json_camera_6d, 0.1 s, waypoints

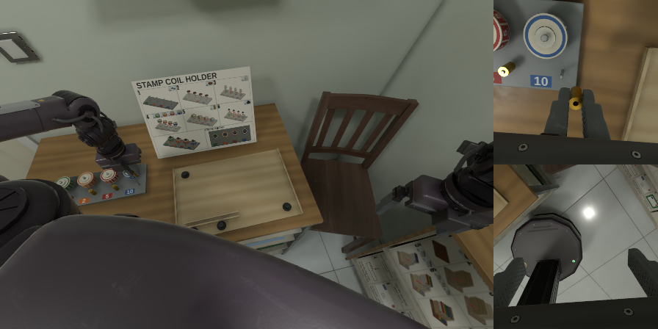R 344 114 438, 0 53 85, 93 32 -20, 110. L -386 26 713, 0 53 85, 97 -19 12, 13. Base. Head 22 58. Camera 725, 0 -53 -85
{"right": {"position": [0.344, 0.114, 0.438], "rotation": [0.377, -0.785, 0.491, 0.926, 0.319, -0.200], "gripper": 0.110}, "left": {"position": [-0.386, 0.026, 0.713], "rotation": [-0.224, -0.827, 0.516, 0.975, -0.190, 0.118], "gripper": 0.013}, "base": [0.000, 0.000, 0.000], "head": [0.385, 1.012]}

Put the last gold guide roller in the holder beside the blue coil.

{"right": {"position": [0.345, 0.114, 0.438], "rotation": [0.377, -0.786, 0.490, 0.926, 0.320, -0.199], "gripper": 0.110}, "left": {"position": [-0.408, 0.040, 0.729], "rotation": [-0.223, -0.827, 0.517, 0.975, -0.188, 0.120], "gripper": 0.000}, "base": [0.000, 0.000, -0.001], "head": [0.399, 1.011]}
